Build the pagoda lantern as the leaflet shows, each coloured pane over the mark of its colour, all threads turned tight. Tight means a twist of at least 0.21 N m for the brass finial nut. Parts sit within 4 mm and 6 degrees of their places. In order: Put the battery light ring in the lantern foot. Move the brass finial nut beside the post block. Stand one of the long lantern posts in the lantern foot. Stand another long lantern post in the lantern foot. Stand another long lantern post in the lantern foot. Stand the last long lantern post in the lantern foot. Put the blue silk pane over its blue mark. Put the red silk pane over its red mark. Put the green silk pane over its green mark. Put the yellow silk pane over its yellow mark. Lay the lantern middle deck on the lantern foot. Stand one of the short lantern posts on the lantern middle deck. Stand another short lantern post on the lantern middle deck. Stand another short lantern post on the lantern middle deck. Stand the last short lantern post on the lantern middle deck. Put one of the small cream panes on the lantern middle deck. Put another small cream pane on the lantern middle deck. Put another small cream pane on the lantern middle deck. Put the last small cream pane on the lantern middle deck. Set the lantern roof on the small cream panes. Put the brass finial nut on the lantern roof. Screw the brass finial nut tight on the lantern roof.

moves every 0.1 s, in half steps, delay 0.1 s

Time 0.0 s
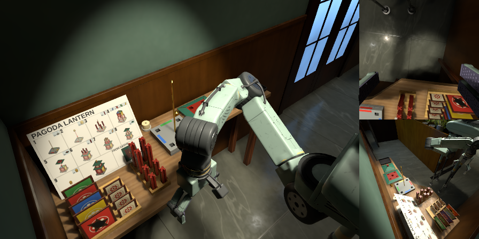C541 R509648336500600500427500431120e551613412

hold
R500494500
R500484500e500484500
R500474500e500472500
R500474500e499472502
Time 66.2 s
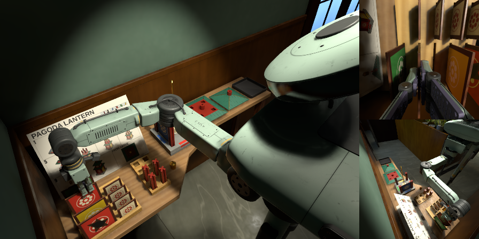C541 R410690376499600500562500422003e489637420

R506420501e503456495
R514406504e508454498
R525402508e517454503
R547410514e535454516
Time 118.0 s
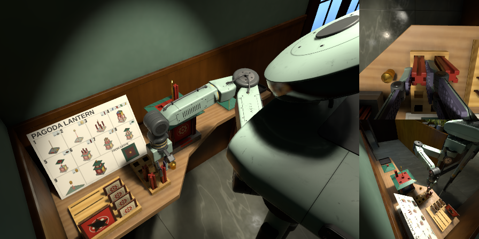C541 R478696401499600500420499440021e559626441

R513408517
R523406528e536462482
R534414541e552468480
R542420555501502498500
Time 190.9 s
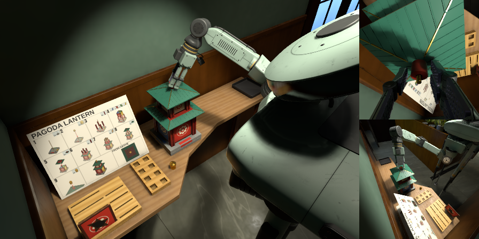C541 R492639473453587489523500403039e587625433

R533446487502500492500e505458484
R530460462503500488500e511460481
R516486438502498485507e522472478
R507514418502498485500e530482476
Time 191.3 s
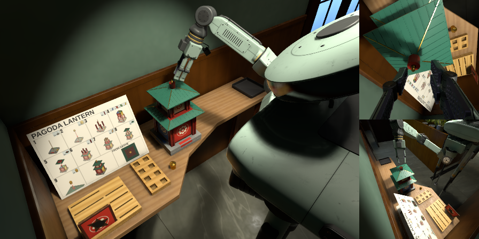C541 R498629469457590490523501403038e589618430

R497534407504500486500
R491544406504500486500
R487550408501500487500
R485554412500500488500e510496492
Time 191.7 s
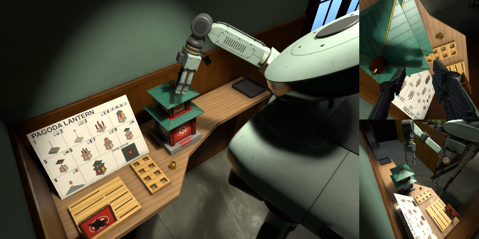C541 R498634450467594493523501403045e595615426

R486560415502500489500e507494492
R484564421502500489500e498494499
R483572427500498488500e492496505
R484580437500498488500e485498510
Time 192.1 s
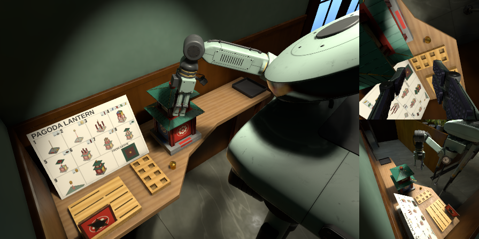C541 R495647432475597495523501403045e596614425

R485588447500500488500e478500513
R487594455503500488500e471502518
R487598467503500488500e466504522
R489600479503500488500e462508524
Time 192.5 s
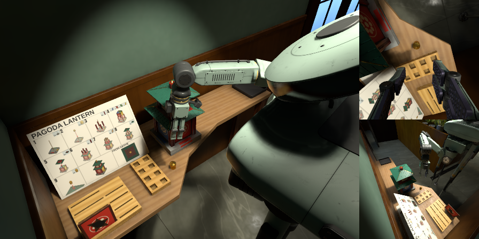C541 R492666420485599497523500403045e591613427

R492602490503500488500e459514526
R491602499502500489500e456522527
R491594507503500490500e459524526
R494588510503500490500e460530525
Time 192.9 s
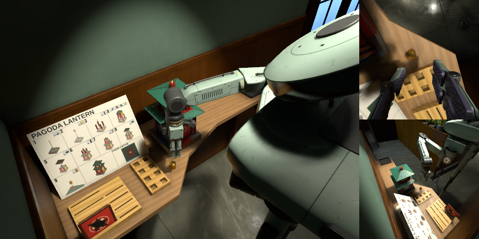C541 R490689417494600498523500403045e582616433

R496570511501500494500e471524518
R497550512502500497500
R498526508
R501510503501500498500
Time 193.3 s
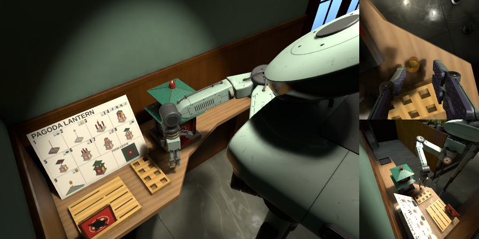C541 R489704419499600499523500403046e575622437

hold
hold
hold
R496514502
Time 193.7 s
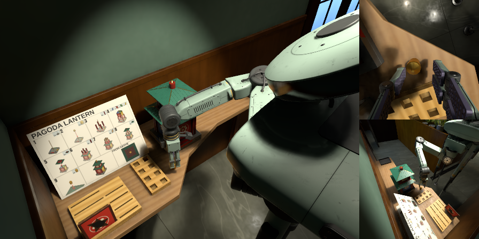C541 R489706420500600500523500403045e574622438

R494530506
R495542509
R496544511
R498534508
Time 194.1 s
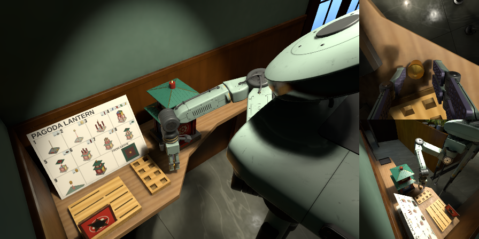C541 R488713421500600500523500403045e573626439

R500520504500500500471e496506502
R500510504e497500501
R501506503
hold
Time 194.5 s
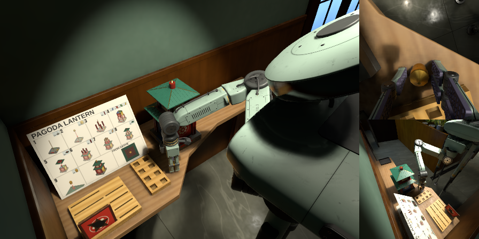C541 R488717422500600500523500403038e572628440

hold
hold
hold
hold
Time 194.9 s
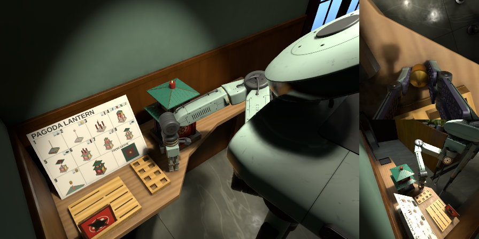C541 R488717422500600500523500403028e572628440

R500486496
R502468492500498500500
R503444488500494500500
R505422484500492500500e514456485
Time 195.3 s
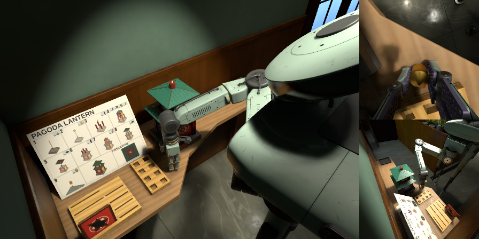C541 R488712421500600500524500403028e572627439

R509406482500490500500e520448479
R510400483500488500500e521460480
R511396486498488499500e525490489
R512398491498488499500e521496492
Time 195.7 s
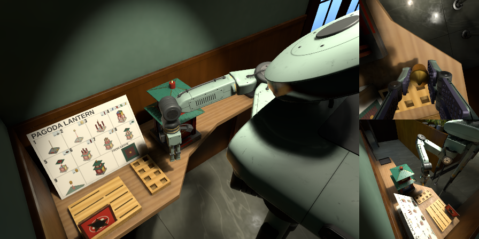C541 R490692417500600501532501405028e577617435

R516396500498488499500e523482486
R518398509498488499500e521470480
R522402522500488500500e524474479
R526408534500488500500e525484482
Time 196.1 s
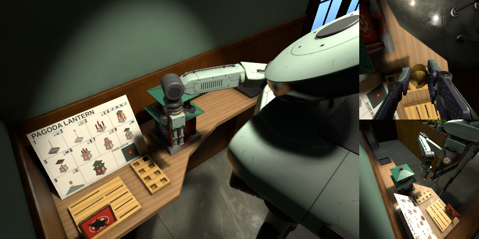C541 R494669418500600500541500409028e582614432

R529418552498488499500e523490486
R532426568499488497500e519494488
R527434576501488498500e511490490
R517436580500488500500e500476488
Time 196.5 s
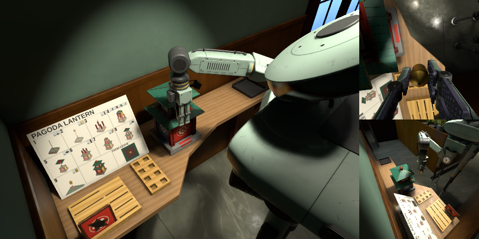C541 R500652430500600500549500413028e587611429

R507434586500488500500e484474495
R495434586503488499500e468482507
R484438581503488499500e453482512
R474438582503488499500e441478513
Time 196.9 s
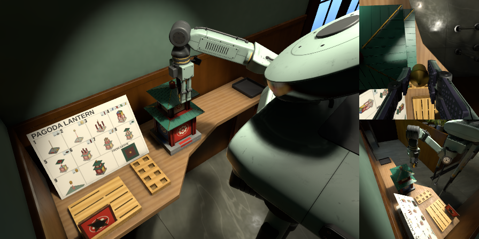C541 R501639446500600499556499417028e584607428

R467440583502488501500e428478515
R463450581502488501500e425482513
R466472573503488499500e432492513
R470494561503488499500e443500513
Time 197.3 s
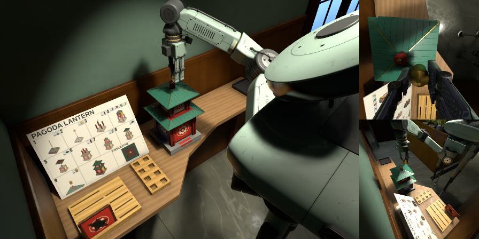C541 R494626465500600499565499424028e570603431

R480514537503492499500
R491524518503496499500
R497516505502498501500
R499506502
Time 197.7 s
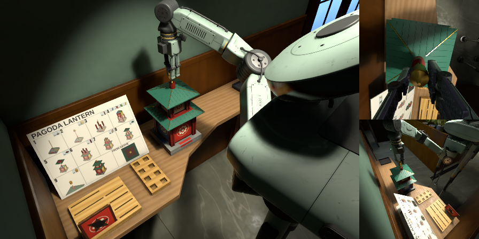C541 R490629472500600500569500427028e562604433

hold
hold
R500504500
R499508502
R499514502
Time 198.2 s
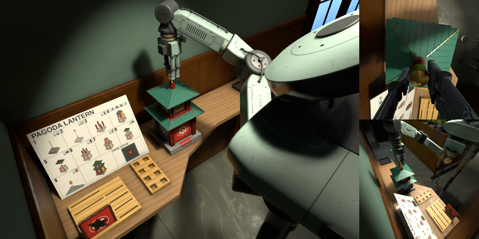C541 R490630472500600500569500427028e563605434

R500518500
R500516500
R500512500
hold
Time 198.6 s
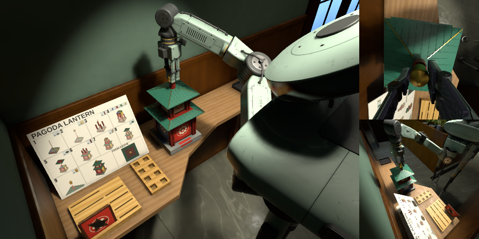C541 R490633473500600500569500427028e564607434

hold
R500502500500544500500e504488493
R500502500500590500500
R500502500500606500500e505478487
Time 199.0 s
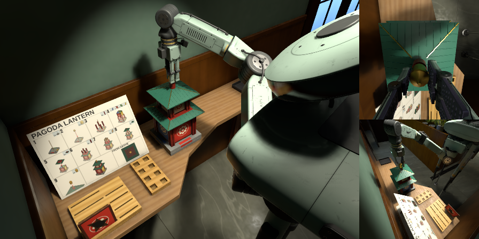C541 R490633472500600500550500413028e564606434

R500502500500608500500
R500502500500610500500e504476486
R500502500501608498500
R499502502501608498500e499496497
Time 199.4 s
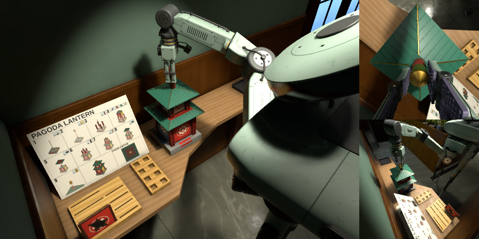C541 R490633472500600500472500404028e565602431

R499502502501610498500
R499502502501608498500e502502501
R499502502503608499500
R499502502501610498500e500502500
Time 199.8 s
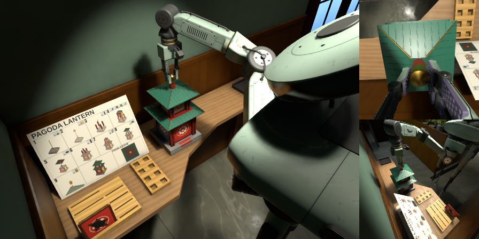C541 R490634472500600499411499454028e565601431

R499502502501610498500
R501502503501608498500e499498497
R501502503501612498500e499504502
R501502503501608498500
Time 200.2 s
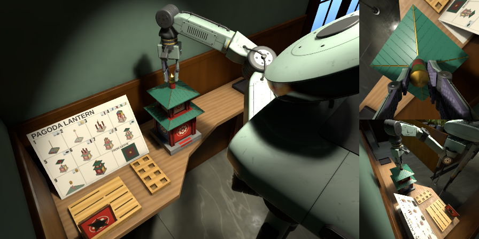C541 R490634472499600500406499535028e565600430

R501502503501606498500e498502503
R501502503499610497500
R501502503499610497500
R502502501498610499500
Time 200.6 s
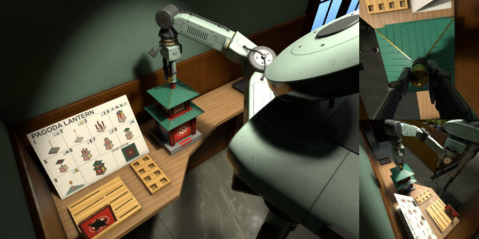C541 R490634472499600500461500592028e565600431

R502502501500602500510e499472483
R502502501500564500509
R502500501498522499500
R500500500498504499500
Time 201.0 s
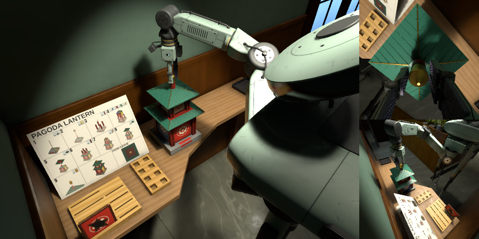C541 R490634472500600500519500598037e565596428

hold
hold
hold
R500500500500454500500
R500500500500408500500
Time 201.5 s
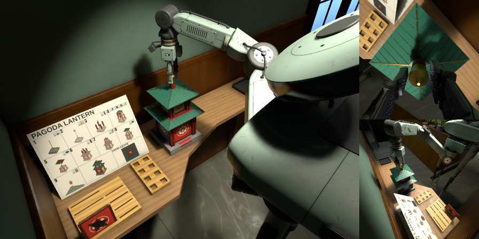C541 R490634472500600500519500598037e565596428

R499502502500390500500e500526516
R499500502500390500500
R501500498500390500500e499524513
R500500500500390500500
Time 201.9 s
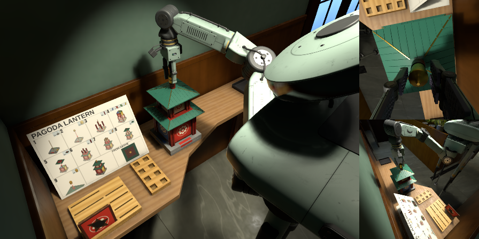C541 R490634472500600500448500585037e565601431

R500500500500390500500e497522512
R498500499498390499500
R500502500498390499500e494520510
R500502500500390500500
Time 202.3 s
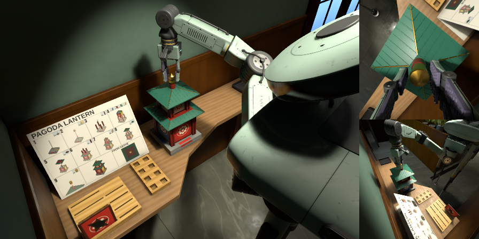C541 R490634472500600500402500520037e564607434

R500500500500390500500e498518508
R500498500500390500500e497510505
R500500500500392500500e501496498
R500500500500390500500e500498500
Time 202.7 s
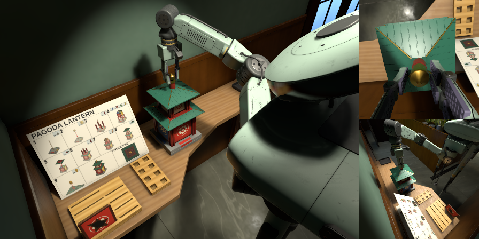C541 R490634472500600500419500442037e563610436

R500500500500392500500e499502502
R500502500500394500500e501494498
R500500500500390500500e498498499
R500498500500390500500e497504501
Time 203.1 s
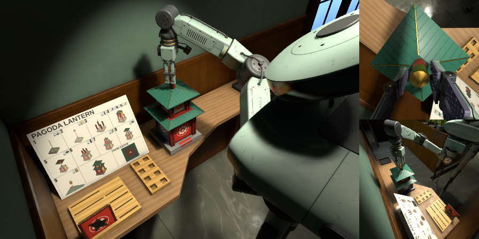C541 R490634472500600500487500401037e564610436

R500502500500392500500e501496498
R500500500500392500500e500498500
R500500500500390500500e497508505
R500502500500392500500e500498500
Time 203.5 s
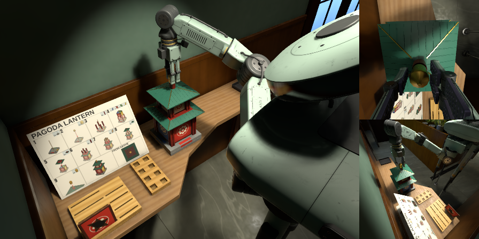C541 R490634472500600500565500424037e564610436

R500500500500392500500e502494497
R500498500500390500500e499504502
R500500500500392500500e500498500
R500502500500390500500e501496498
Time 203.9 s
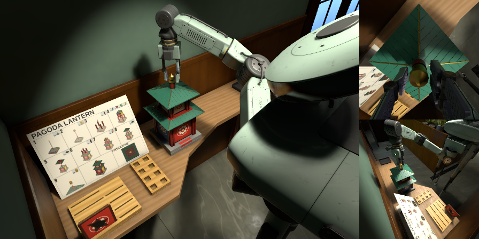C541 R490634472500600500600500494037e563610436

R500498500500392500500e498506503
R500500500498398499500
R500502500500434500500
hold
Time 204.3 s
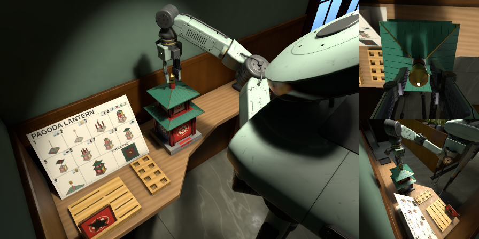C541 R490634472500600500579500561037e563612437

R500498500500498500500
R500498500500500500480
Re502494497
hold
